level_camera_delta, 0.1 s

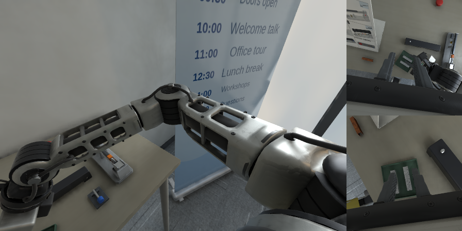R -348 377 109, -48 83 -28, -50 0 86, 32. L -374 112 59, -37 88 30, 62 0 78, 36. Base. Camera 1207, 0 52 85, 100 0 0

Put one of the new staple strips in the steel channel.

R500501501500500500500 L500500500500500500500 B500500500
